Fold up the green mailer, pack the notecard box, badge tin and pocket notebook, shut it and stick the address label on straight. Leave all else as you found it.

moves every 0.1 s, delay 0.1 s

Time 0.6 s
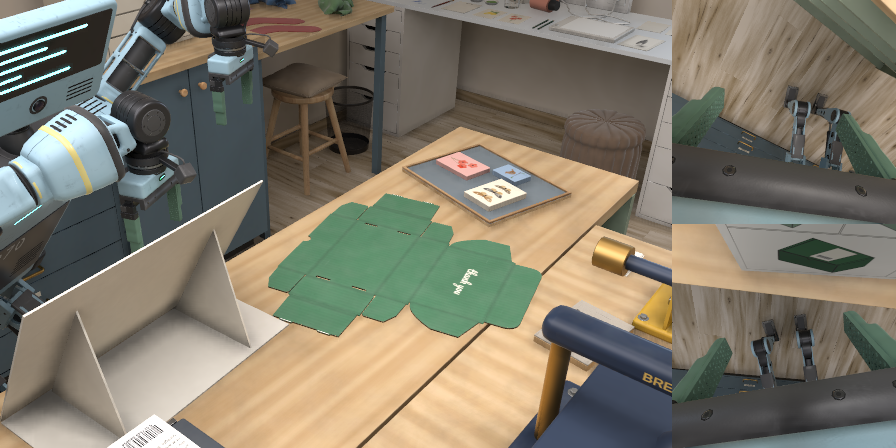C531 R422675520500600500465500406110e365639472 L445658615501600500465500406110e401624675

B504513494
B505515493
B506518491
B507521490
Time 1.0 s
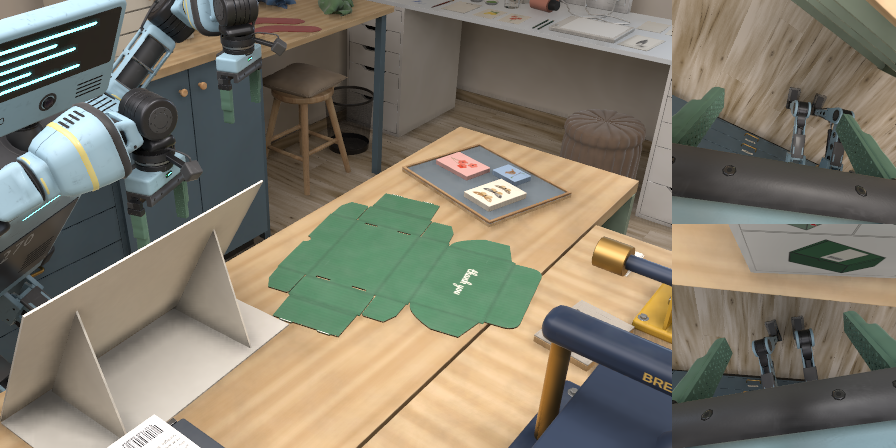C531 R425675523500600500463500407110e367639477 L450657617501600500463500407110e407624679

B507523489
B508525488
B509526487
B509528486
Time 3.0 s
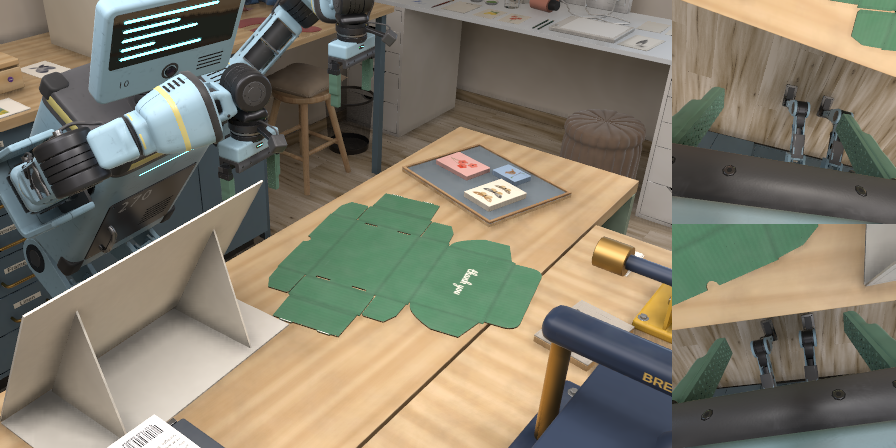C531 R461675553500600500441500419110e394639522 L509658638501600499441500419110e483624708

B513538481
B513538482
B512537482
B512535483
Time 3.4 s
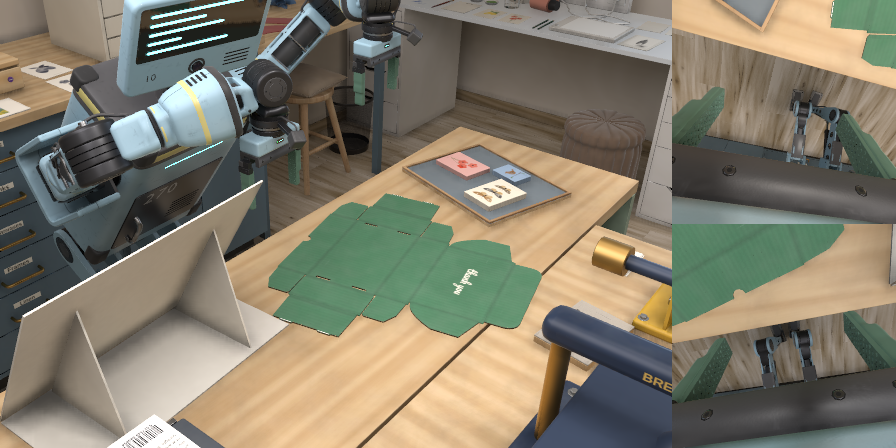C531 R470675558500600500437500422110e401639531 L522658640501600499437500423110e500624711

B511533484
B511532485
B510531485
B509529486
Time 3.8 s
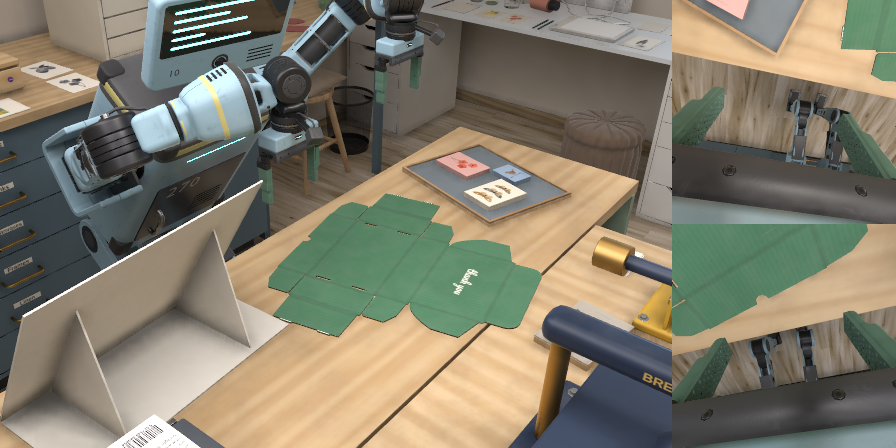C531 R478675562500600500434500425110e407639538 L534658641501600499433500426110e515624714

B509527487
B508525488
B508523489
B507520490
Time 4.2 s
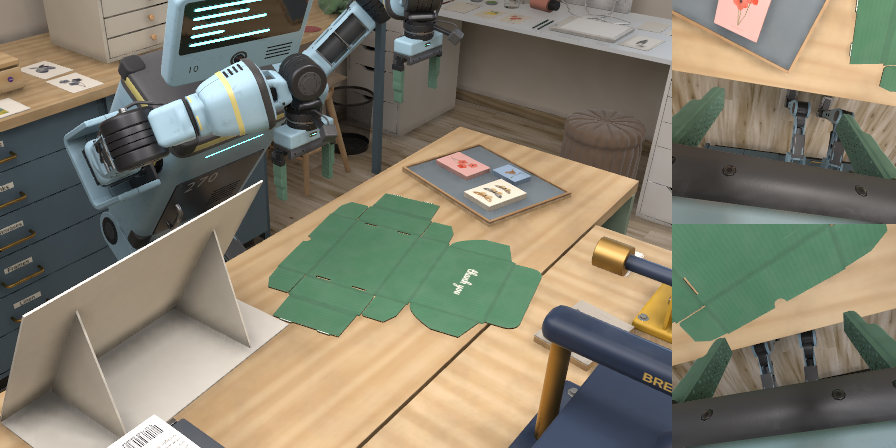C531 R485675565500600500431500428110e413639543 L544658642501600499430500428110e527624715

B506518491
B505516492
B504513494
B503511495
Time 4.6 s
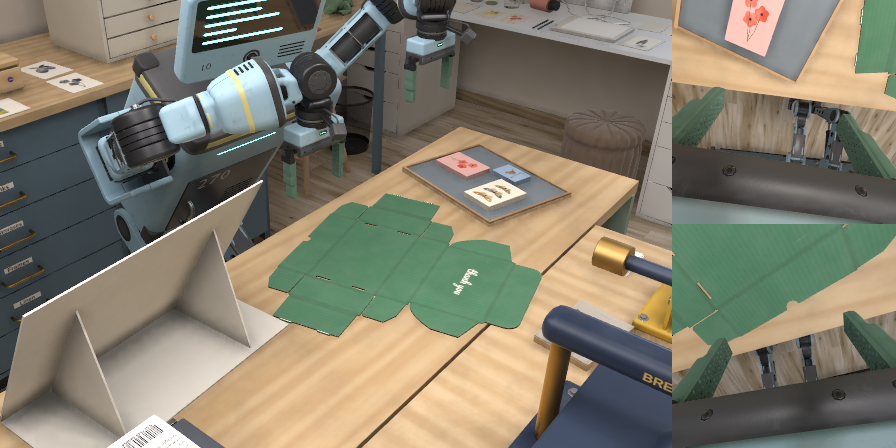C531 R488675567500600500429500429110e416639547 L549658643500600499429500430110e534624716

B503508496
B502506497
hold
hold
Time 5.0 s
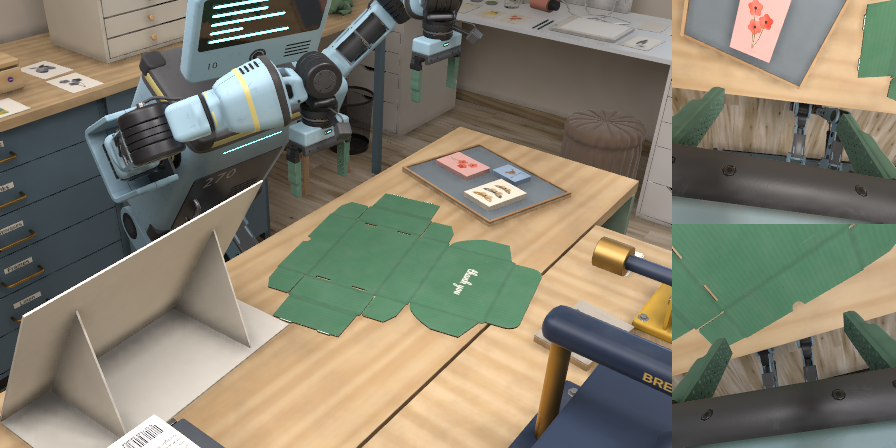C531 R490675567500600500429500430110e418639548 L551658643500600499428500430110e537624716

hold
hold
hold
hold
hold
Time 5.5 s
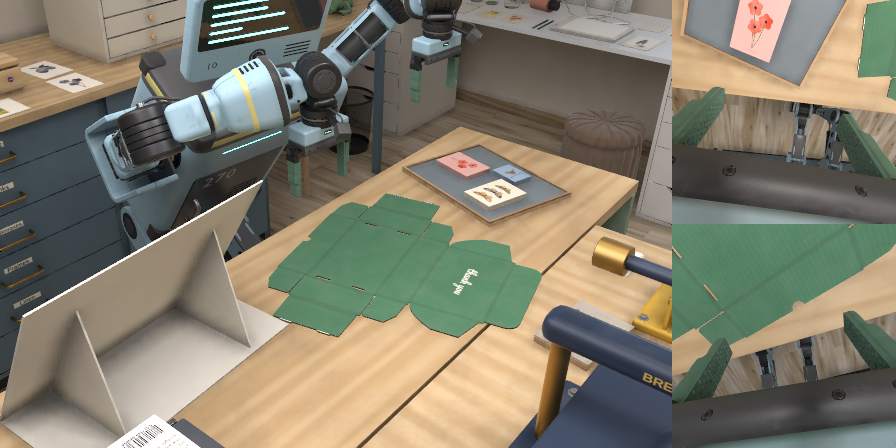C531 R490675567500600500429500430110e418639548 L551658643501600499428500430110e537624716

hold
R500498500e502502499 L500498500
R500492501e505506496 L500492501e495489501
R500485501e507505495 L499485501e492479501
R499478500e507498497 L499478500e491473501
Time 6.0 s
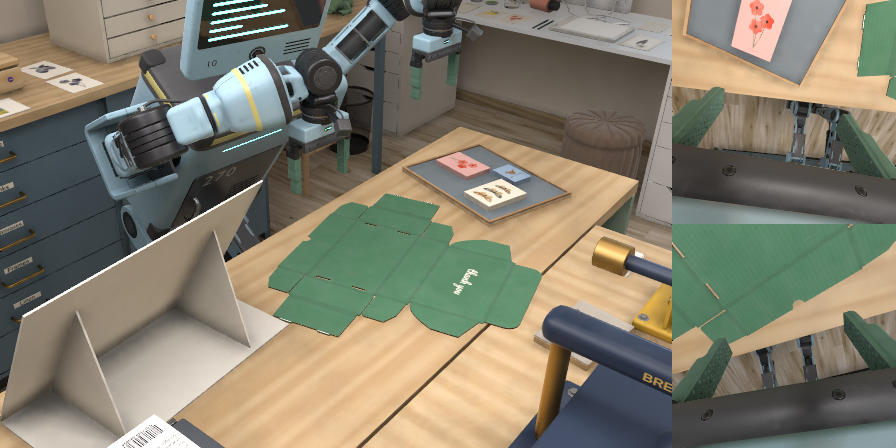C531 R489670567500600500429500430110e419641547 L550653643501600499428500430110e535620716

R499473500e507493500 L499474500e491472500
R500472500499500500500e507490502 L500472500e491473499
R500476500e505489502 L500475500e493476499
R500479500e503488502 L500479500500500499500e495478500
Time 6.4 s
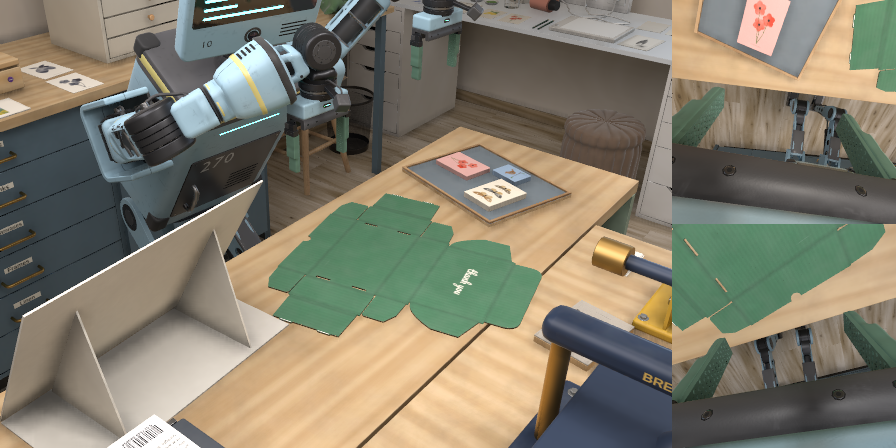C531 R489659567500600499429500430110e422637547 L550641643501600499428500430110e532608716

R500480500e503487502 L500481500e496479501
R501480500e503486502 L500479500e496478500
R501480500e502485502 L501479500e496478500
R500479500e501483502 L501479499e496478499
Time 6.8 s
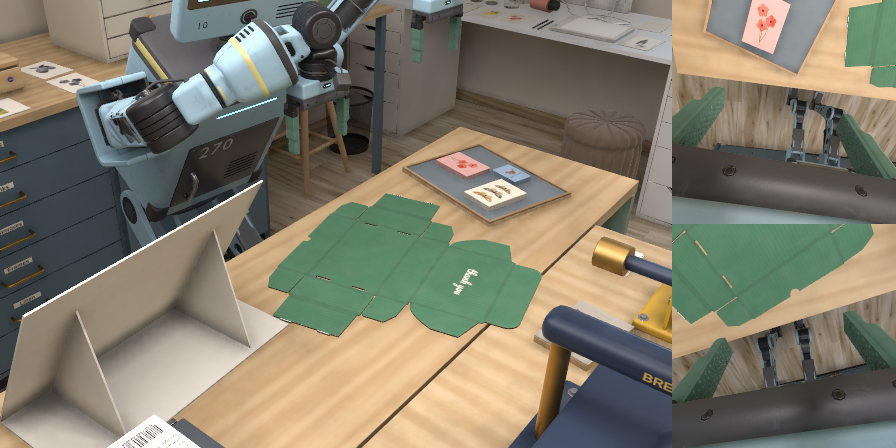C531 R489651567500600499429499430110e423631549 L550633643502600499428500430110e530598716

R500480500e499482502 L500481499e497478499
R501486499501500500500e498482501 L500485499500500501500e498479500
R501493499e498489500 L501493499e499486500
R501500499
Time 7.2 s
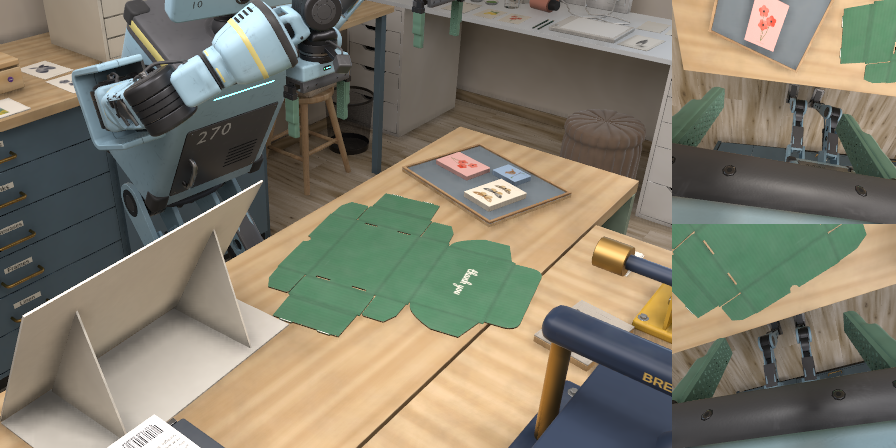C531 R490645567500600500429500430110e423624549 L551627643500600499428500430110e529590715

L501501500
hold
hold
L499499500
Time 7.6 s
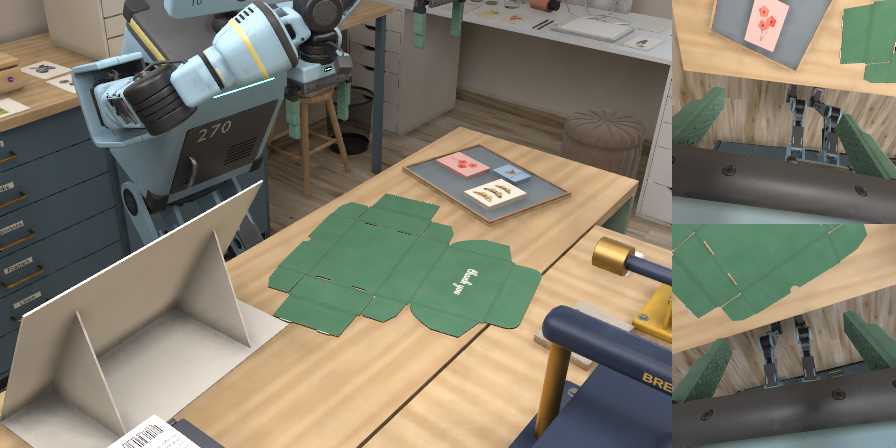C531 R490645567500600500429500430110e423624549 L551628643501600499428500430110e529590715

hold
L500499501
L501498504500499500500
L502497507499498500500
L503496509498497500500
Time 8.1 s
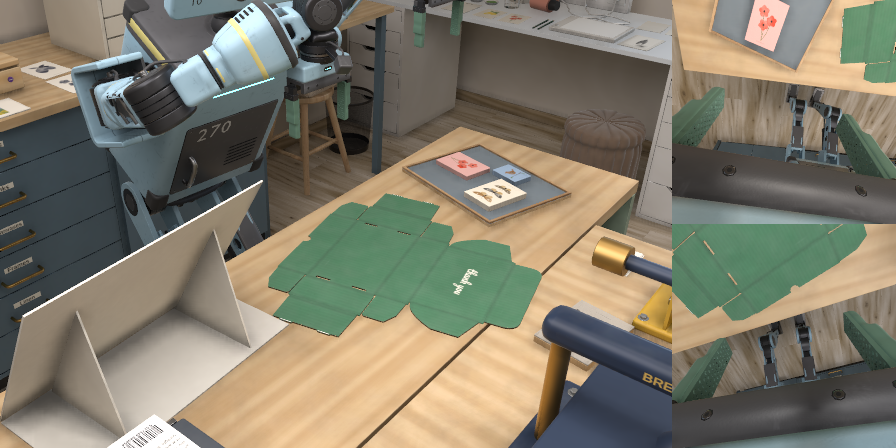C531 R490645567500600500429500430110e423624549 L551627644500600499429500430110e529590717

L504494511498496499500
L504493513497495499500e495498514
L504493515497494500500e494498517
L505492518496494500500e495501519
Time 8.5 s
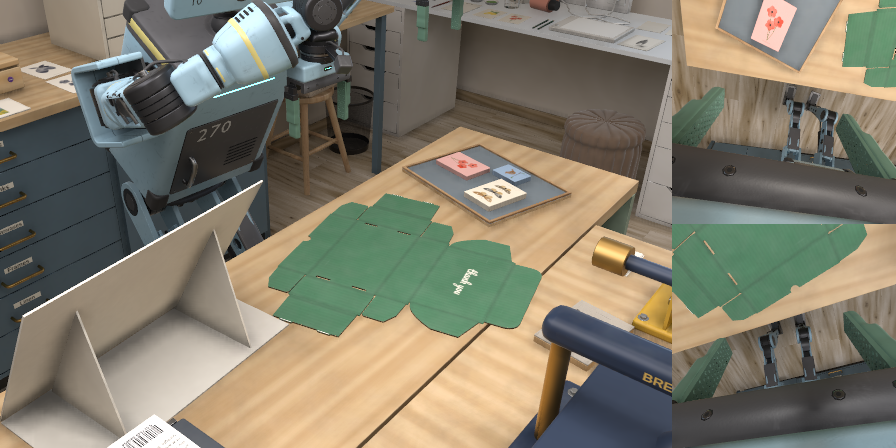C531 R490645567500600500429500430110e423624549 L553624649501600495434497425110e527590723

L505492520496493500500e495503521
L505493522496492501500e495504523
L505493524495492501500e495505525
L504493525494492501500e494507527
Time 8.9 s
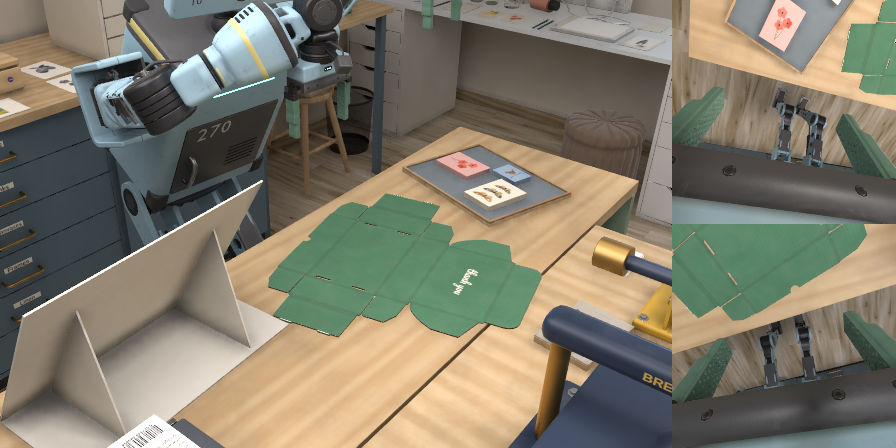C531 R490645567500600500429500430110e423624549 L555622657501599489442492419110e525592733

L504494526494492502500e494509527
L503496527493492502500e494511528
L502497527493492503500e494514529
L501498526492492503500e495516528
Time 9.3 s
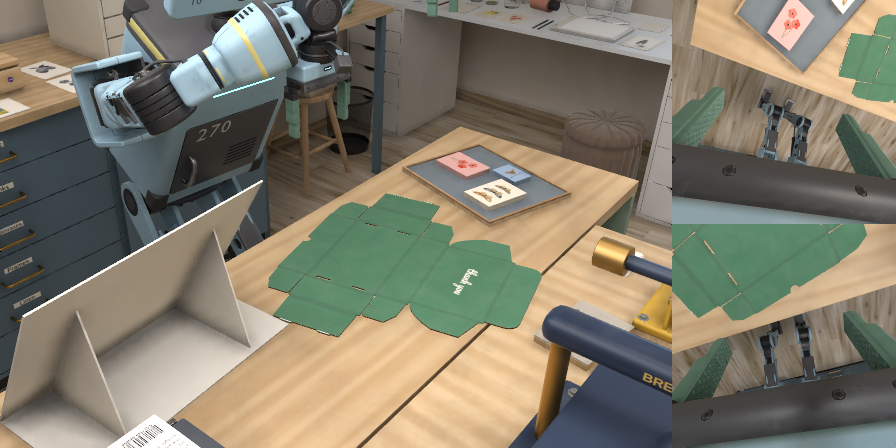C531 R490645567500600500429500430110e423624549 L556619670501597478454480413110e523597745

L501500525492492504500e496518528
L500502524492493505500e497521527
L498504522491494505500e497523526
L497506520491494506500e498526525
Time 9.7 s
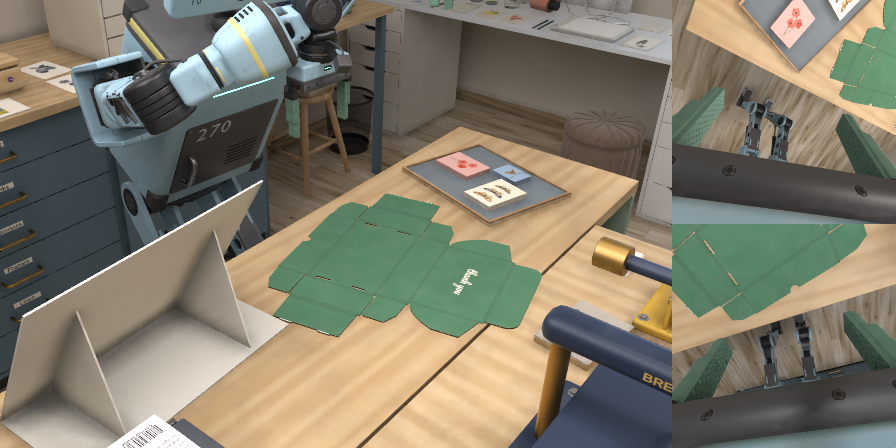C531 R490645567500600500429500430110e423624549 L556620679498594467464468412110e521606757

L497507517491495506500e500528522
L497509513491496506500e502530519
L497510510490497506500e505532516
L499510507490498507500e507533513
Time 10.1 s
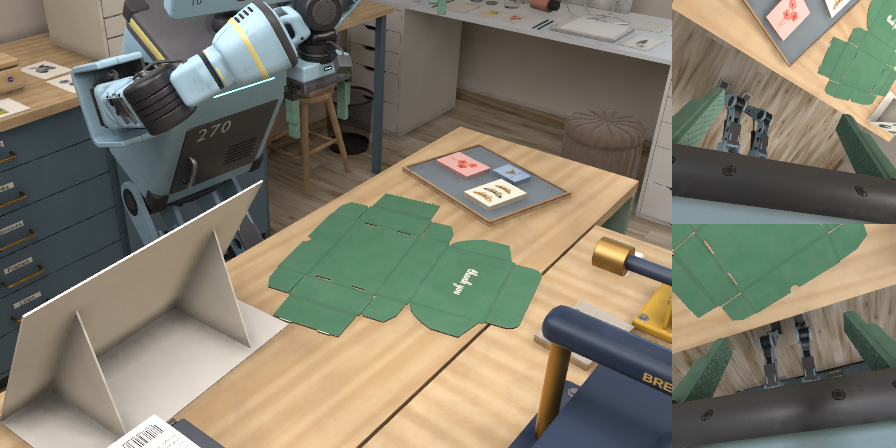C531 R490645567500600500429500430110e423624549 L555623687492587451474451417110e522619765

L501511503491500506500e510534508
L503513499491501505500e513535503
L506513494491502504500e515535499
L509513490491503503500e518534494
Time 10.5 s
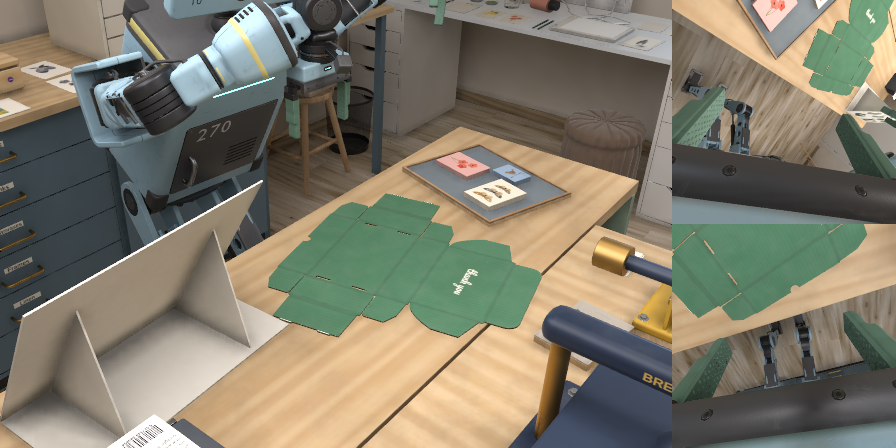C531 R490645567500600500429500430110e423624549 L556629687485578439478438425110e528634767

L511513484492504502500e521533488
L511513478493505501500e524530483
L511512472494505500500e525527477
Re500499501 L509508467494506498500e525522472
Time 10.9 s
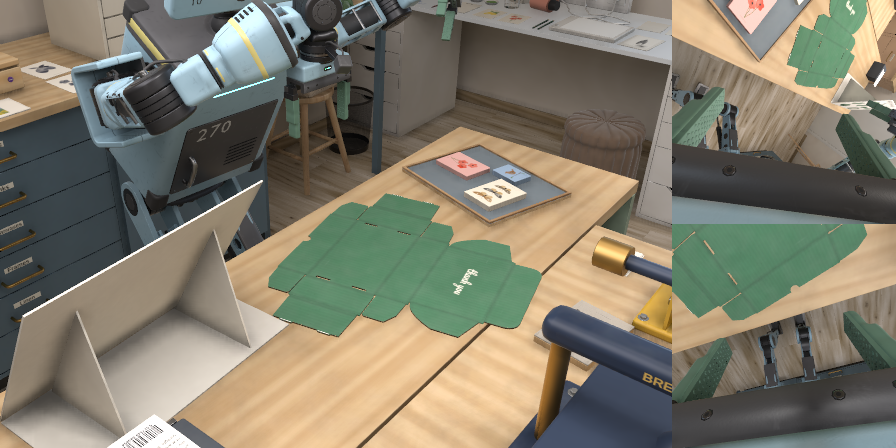C531 R490645567500600500429500430110e423624549 L561634678479571432474429434110e537647760

L507505463496507497500e525516469
R499500500 L503501459497508495500e525510464
L500498456498508494500e522505463
L496496455498508493500e520499462
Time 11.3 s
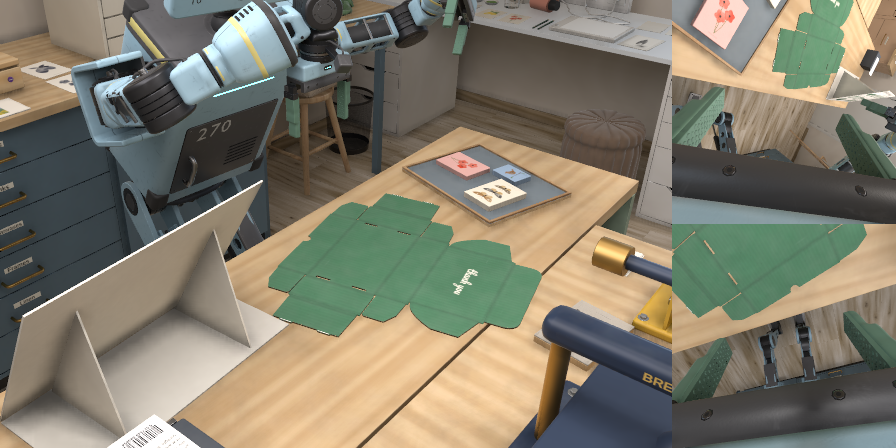C531 R490645567500600500429500430110e423624549 L563635661476569432463428441110e548652745

L493492454499508492500e517492462
L489490454500508491500e515489460
L486488454501507490500e512483461
L484490454503507489500e509480461
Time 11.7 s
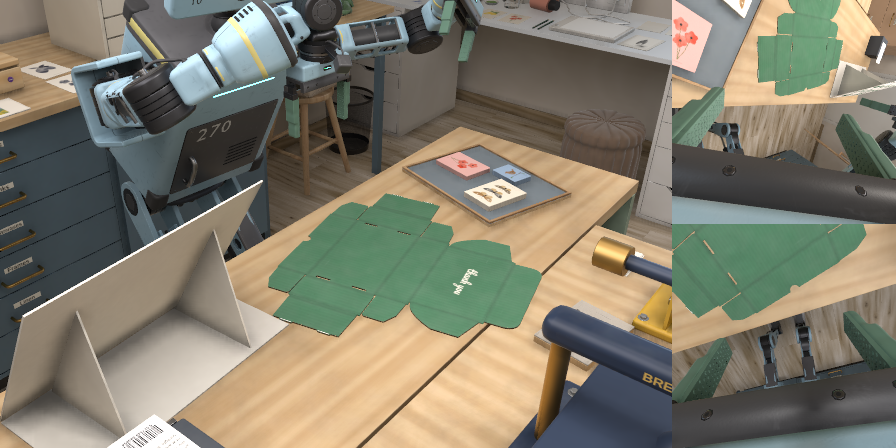C531 R490645567500600500429500430110e423624549 L559631644476571434449433446110e554647727

Re500500500 L483492454505506490500e506477459
L483498454506504491500e503476458
L484505456508502493500e500477460
L485511459510500496500e498480460
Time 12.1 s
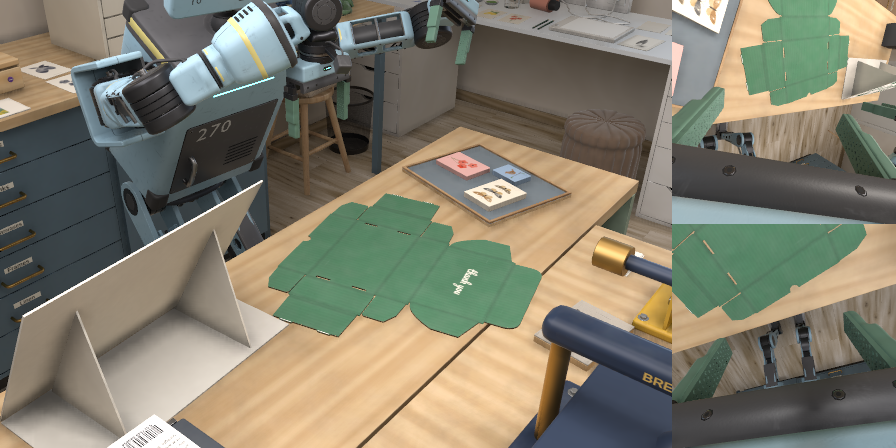C531 R489645567500600500429500430110e423624549 L552630624482579442436445445110e556637710

L488519462512498498500e496483462
L490525466513496499500e495487465
L492529471514494499500e494491467
L494529475513493500500e493491470
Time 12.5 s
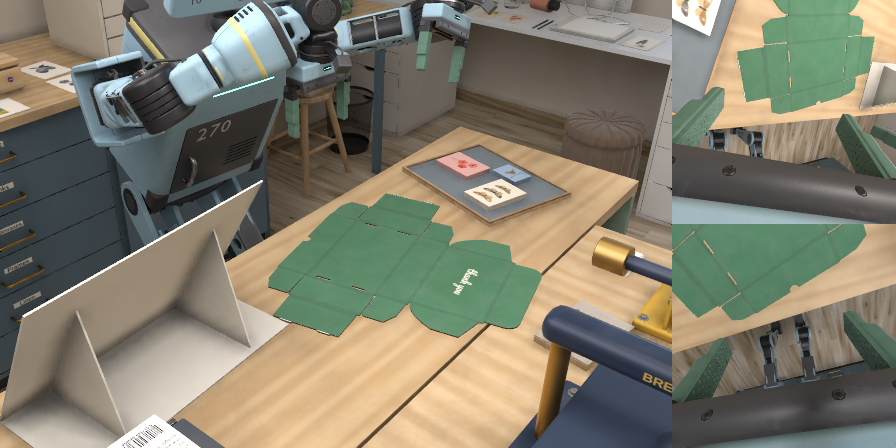C531 R489645567500600500429500430110e423623549 L547638608486589457437458434110e554631694

L496531478513493500500e492493473
L497529482512493499500e493497474
L497528485511493499500e493497477
L498525488510493499500
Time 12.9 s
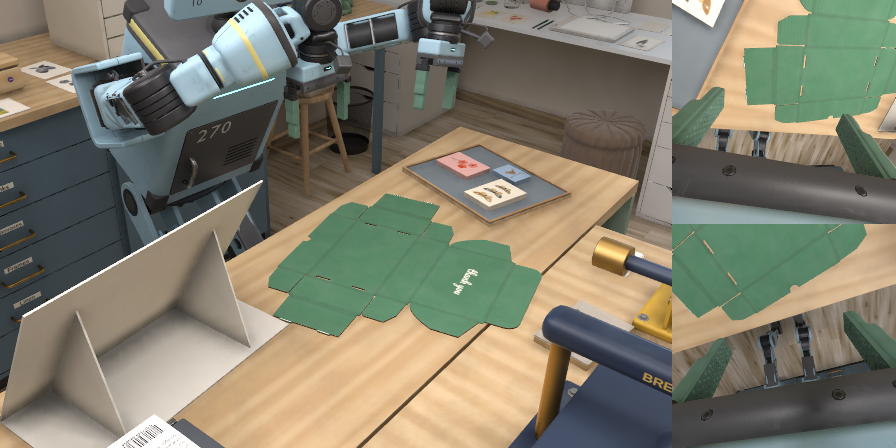C531 R489645567500600500429500430110e423623549 L545651599490596474445473421110e551629683

L499523490509494499500
L499519492507495498500e494498484
L499517494506495498500
L499512496505496498500
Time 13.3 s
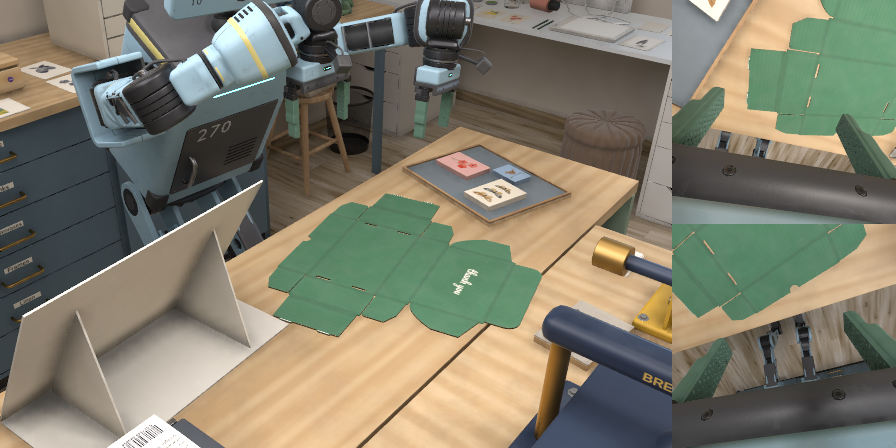C531 R490645567500600500429500430110e423624549 L545661594494599487452485413110e548629676

L500510497504497499500
L500507497
L500504499501499500500
hold
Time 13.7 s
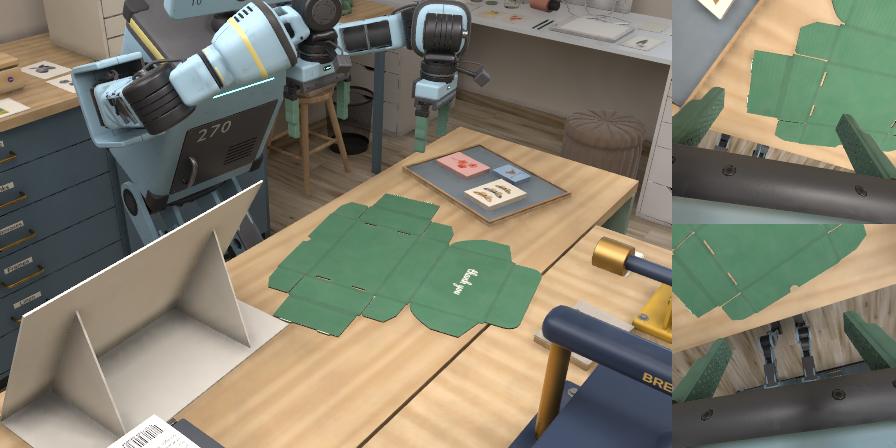C531 R490645567500600500429500430110e423624549 L545664593495599490455489411110e547629673

L500500500
hold
hold
R507518493499497499480e497500498
R514535486497494498500e494498497
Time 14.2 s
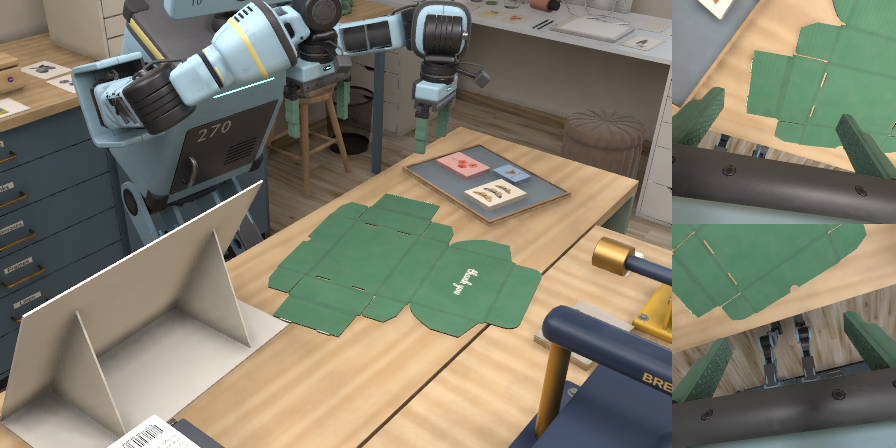C531 R490645567500600500429500430109e422624549 L545664593495599490455489411110e547629673

R517543482497492497500e493500496
R517541482497492497500e497506496
R516542483497493497500e502516495 L500501500
R517542483497493497500e504521495
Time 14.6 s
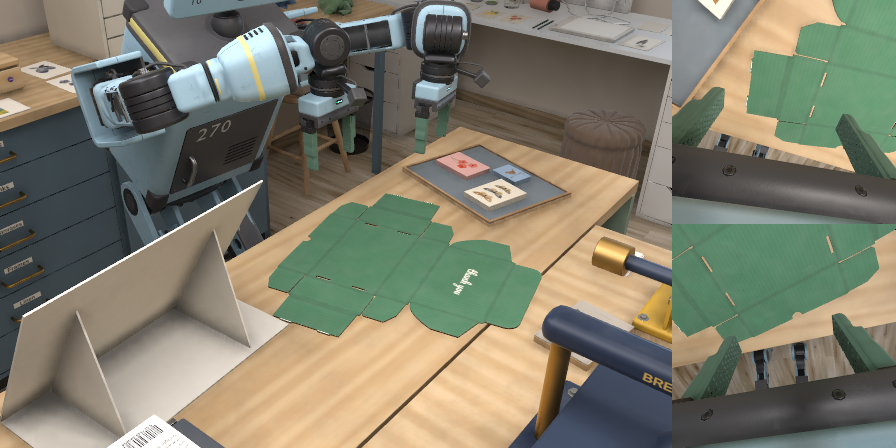C531 R498666559505600495438499421090e421627547 L545665593495599490455489411110e547629673

R517542483497492497500e506521496
R517541483497492497500
R516542483497492497500
R516542483496493497500e506527498
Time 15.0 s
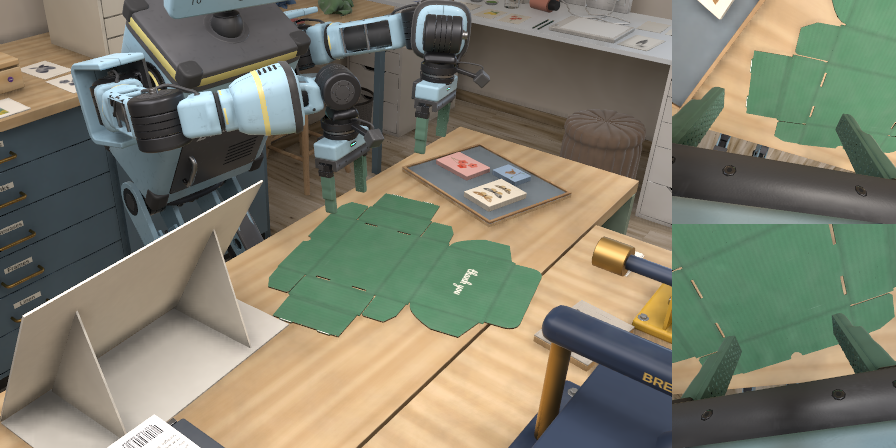C531 R504682552509599492446498416090e424636546 L545664593495599490455489411110e547629673

R516539485496493497500
R513537487497494497500
R508529492
R503522497500499499500
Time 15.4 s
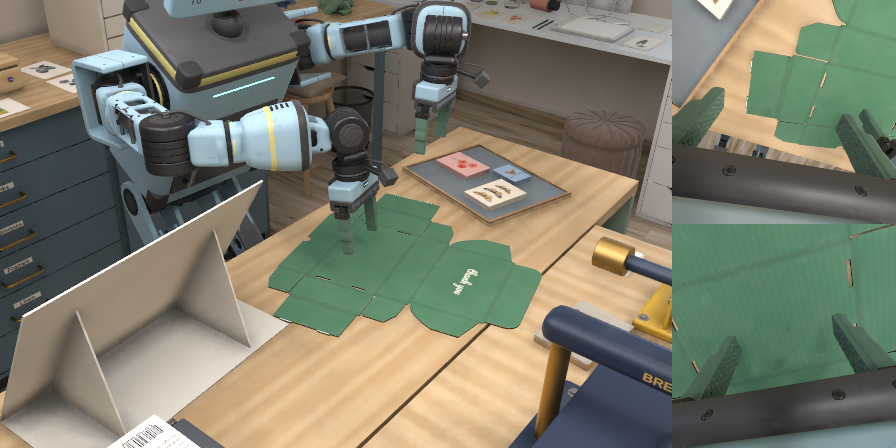C531 R510700546513598489455496411090e426645546 L545665593495599490455489411110e547629673

R501516500
R500514502
R501508511
R503502521
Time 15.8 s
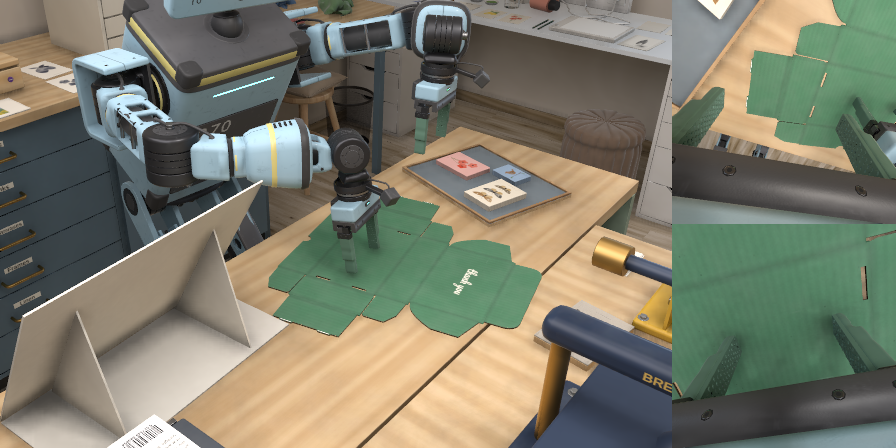C531 R510705546514598489455496411090e426648546 L545665593495599490455489411110e547629673

R504502528
R504502527
R502502518
hold
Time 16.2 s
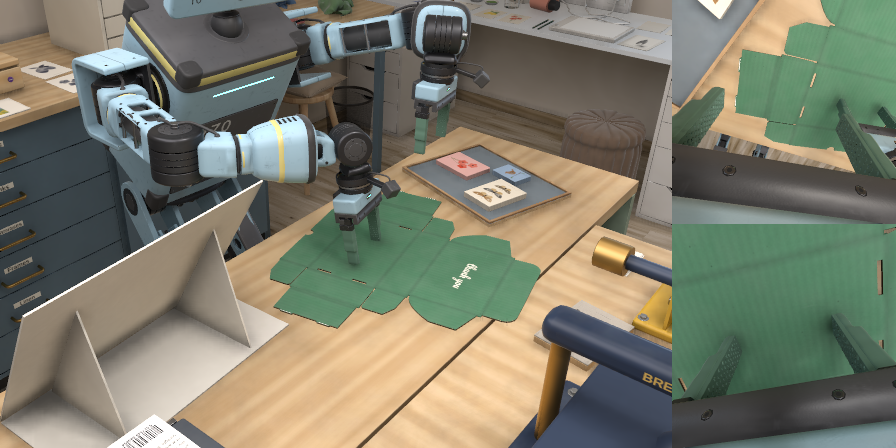C531 R512705557514598489455497411090e429648547 L545665593495599490455489411110e547629673

hold
hold
R499504500
R499506501 L501501500
R501506507 L506510497
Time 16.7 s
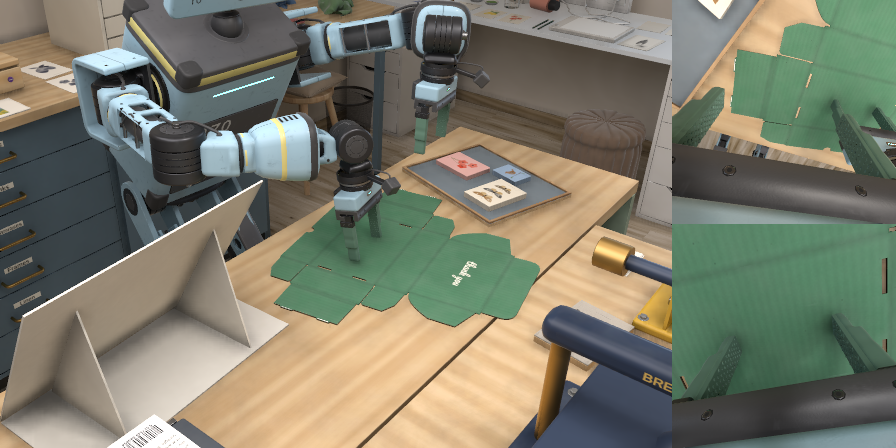C531 R512705558515598489454497411089e429648547 L545665593495599490455489411110e547629673

R502506512 L511519494500501499500
R502502511 L514524493
R501495504 L514523494500501500500
R501478490e502496501 L513523493e499508494
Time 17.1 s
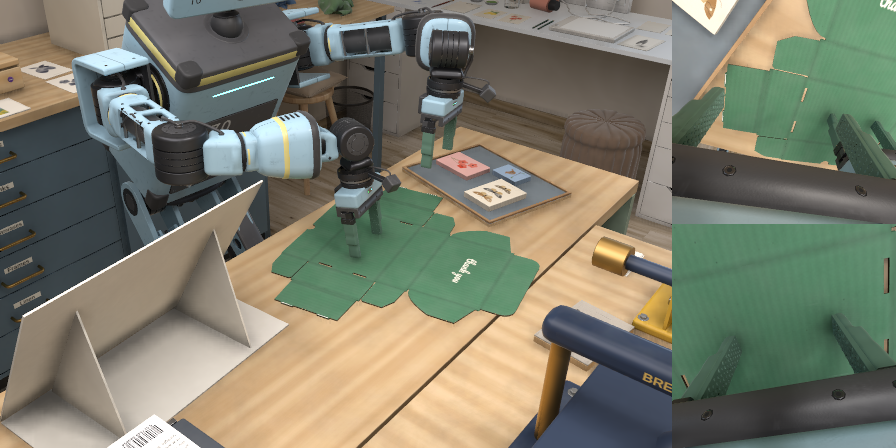C531 R512705561514598490455497411090e430648548 L550674591495599491454490412110e548634671

R501464479e497481500 L512521493500501500500
R499474483 L507513496
R500489493
hold
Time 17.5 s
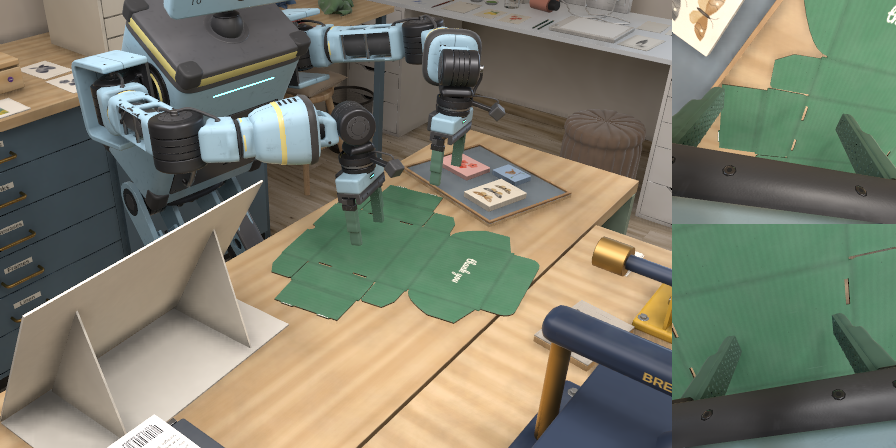C531 R513694555514598489455497411090e429643548 L553680589495599491453490412110e547636669

hold
R501501477501500498460 L500522499500500500460
R502501454502501495460 L500544498500501500460
R502501443503502494460 L501556498501501500460
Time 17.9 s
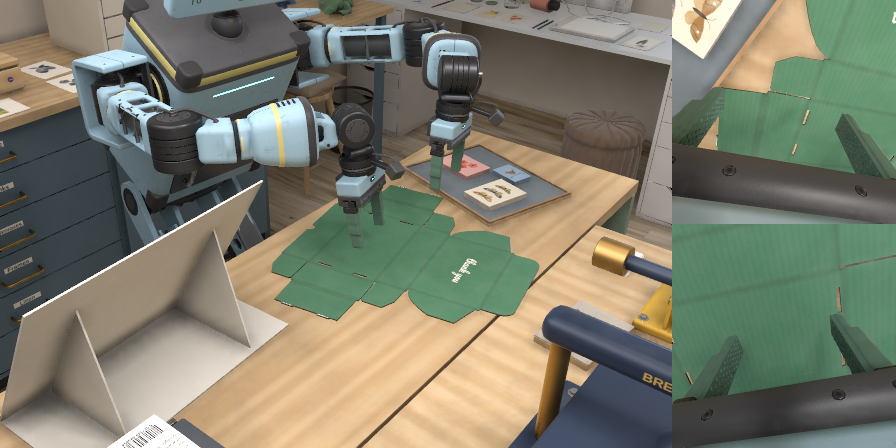C531 R513695542518598491454500411065e427644546 L553691588495599491453490413088e548641670

R502500445504501494473 L500551498500500500460
R502500446503501494500 L499536500500500500465e501514501
R502503449503501494500 L500519501e501507502
R502517462502501496500 L500506500e500501500
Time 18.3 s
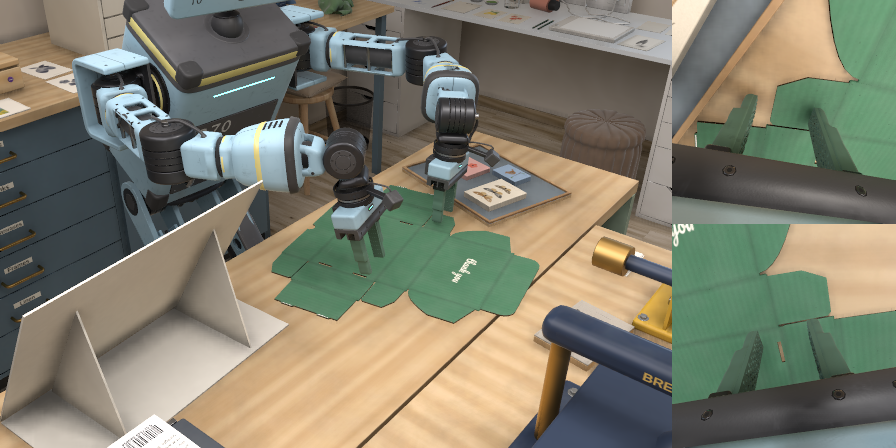C531 R514695522525597496453508412045e426647546 L553704588495599491453490413045e549648670

R502530477501501497500 Le500501501
R502525490
R500517497
R501507499
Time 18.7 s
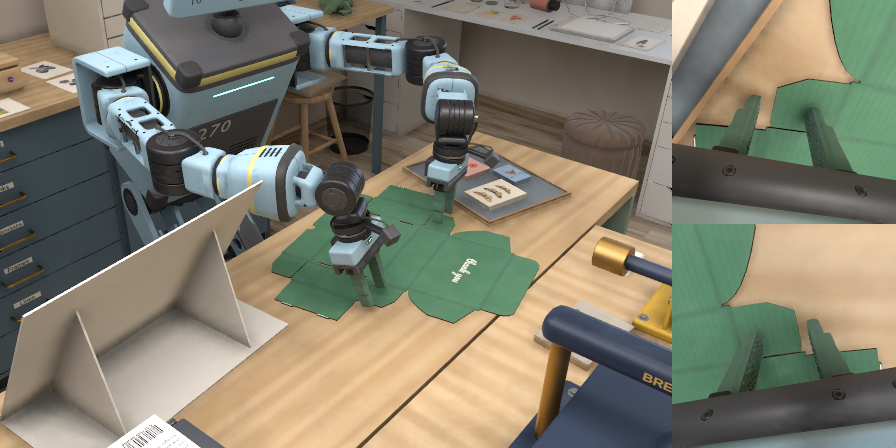C531 R514705516528596497453510412045e427653546 L553704588496600491452490413045e549648669

hold
hold
R503501503 L498501495
R505500505 L496500490
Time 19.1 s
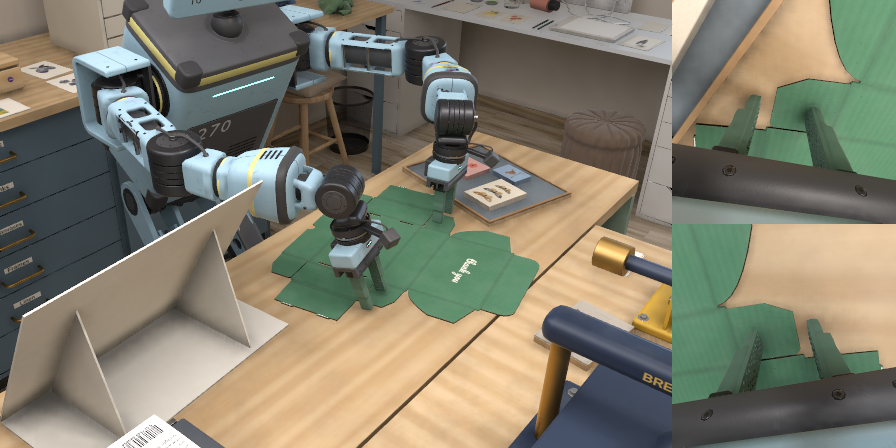C531 R514705516527596496453510413045e428653546 L553704588496600492453491412046e549648669

R506501507 L495500488
R505501507 L495500491499500500500
L497500495
R503500505
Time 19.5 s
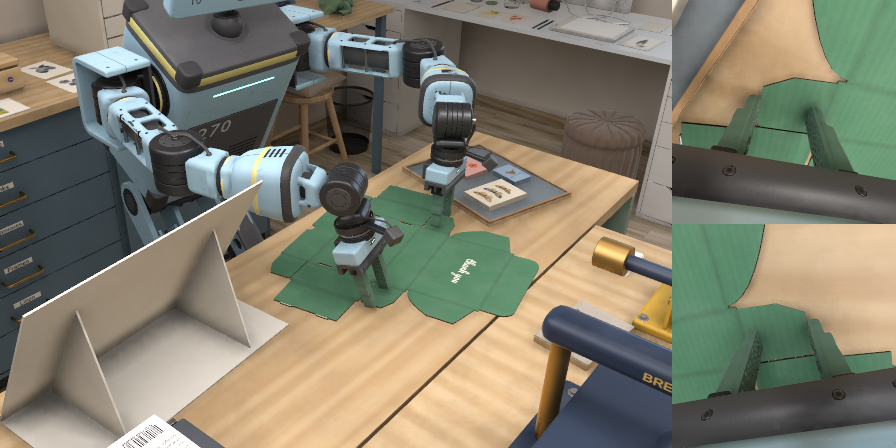C531 R516705518527596495452509413046e428653547 L552704585496600492453491412047e547648666

R503497505502499499500 L498496497498500501500
R503493505503499498500 L498492497497500502500
R503487505506499497500 L497486496494500503500
R503483507508499496500 L496483495492500504500
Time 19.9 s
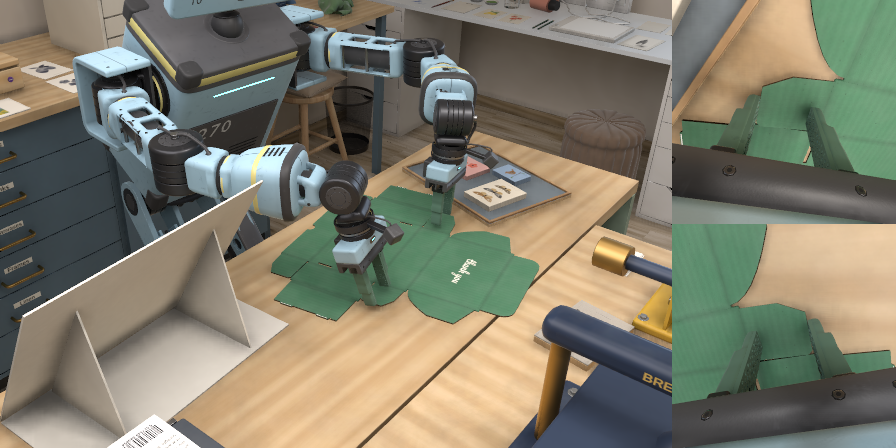C531 R516703518529596499453513413046e428652547 L552702584494599488453487413047e548648667

R505482510510500495500 L495482492490500506500
R507482513511500494500 L493482489489501506500
R510484517510499495500 L490483484491501505500
R512487522507499496500 L488486479493500504500
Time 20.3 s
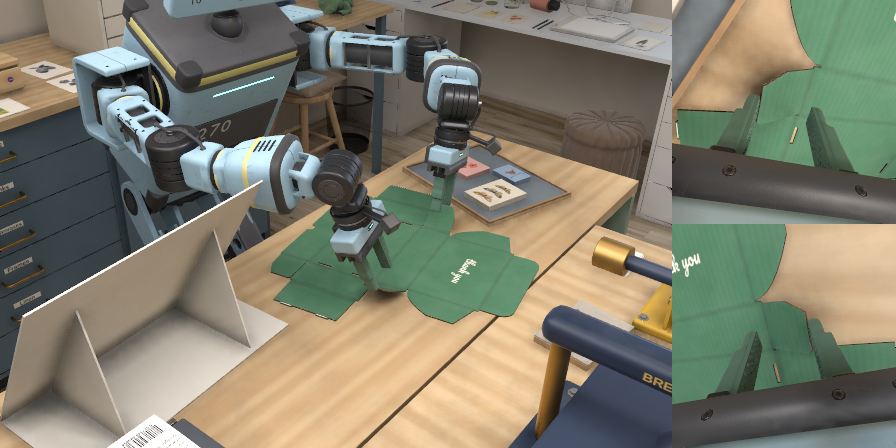C531 R518693522536593510454527415047e428650547 L550692581488596476455473415047e549647670

R515493527505499498500 L485491474
R516500530 L483499471e488498478
R517509531504499500500 L483507469498501502500e486501476
R515517528505500500500 L483516470497501503500
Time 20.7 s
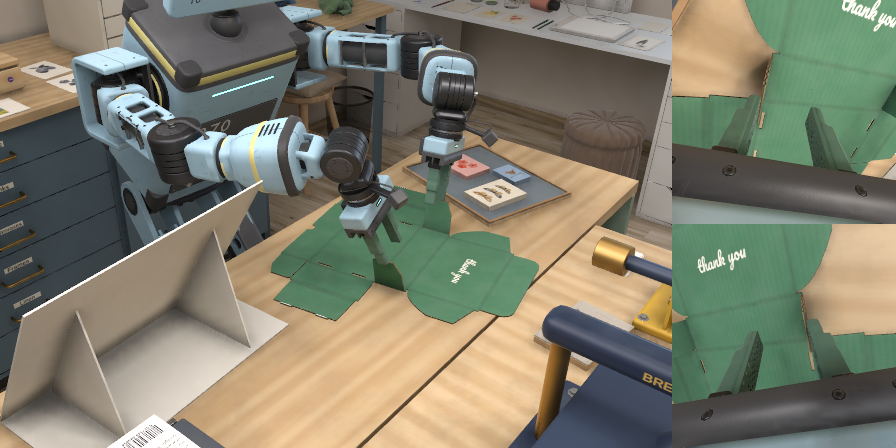C531 R523688532538592512455529415044e430648548 L545687572487595473455470416045e545644662

R513526524506500500500 L485526474496500503500
R510532518506500500500 L489533479497500503500
R510522514506500497500 L493525484494500503500
R504518510506500496500 L495518492493500503500
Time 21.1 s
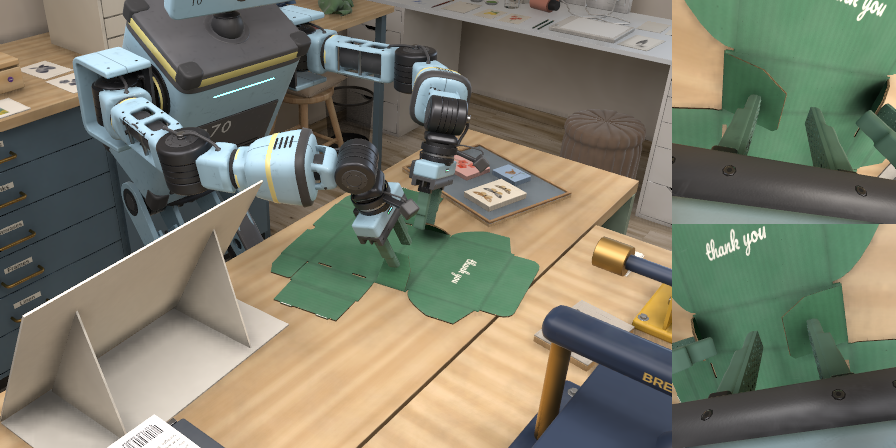C531 R528699540540590520456538418045e432654549 L540698562483593467456463418045e542650657

R501513505 L497512497
L499505498498500501500
hold
R500499500 L501500501501500500500
